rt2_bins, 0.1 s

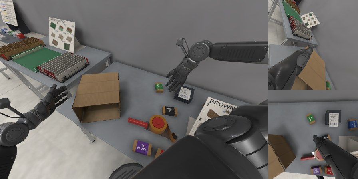R 325 -382 288, 23 77 -59, 11 -62 -77, 23, tips 55 104 74, 25 135 106, 5 148 107, -16 136 106, -36 115 94. L 505 39 283, 5 -99 -12, -97 -8 23, 23, tips 56 -104 74, 25 -135 106, 4 -148 107, -16 -136 106, -36 -114 95. Base. Head -32 46. Camera 65 -44 671, 58 -37 -73, -53 -85 1

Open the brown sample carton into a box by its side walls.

0 138 141 118 122 108 139 194 128 128 128 128 128 128 128 128 128 128 128 128 128 128 128 133 128 130 128 128 128 194 128 128 128 128 128 128 128 128 128 128 128 128 128 128 128 128 128 128 128 128
